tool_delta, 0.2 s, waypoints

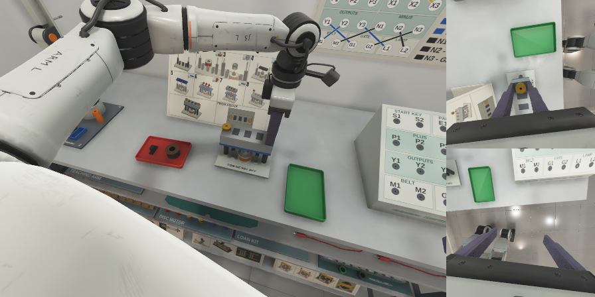R 370 278 35, 0 100 0, 87 0 -49, 128. L 137 390 389, 0 100 0, -27 0 -96, 37. Base. Head 29 49. Camera 532, 0 76 65, 100 0 0

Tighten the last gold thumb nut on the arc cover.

R500500500 L500500500500500443500 B500500501 E500500
